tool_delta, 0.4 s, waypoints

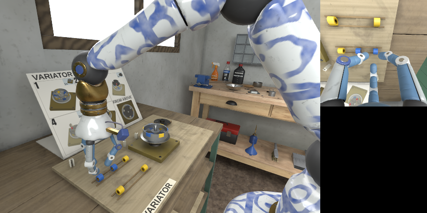R -151 296 369, 0 100 -1, -87 0 -50, 27, tips 0 -22 146, 19 11 146, -19 10 146. Base. Camera 356, 1 32 95, 100 -5 0

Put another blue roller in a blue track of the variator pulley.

R502505506501499503499t500500500i500500500m500500500 B500500500
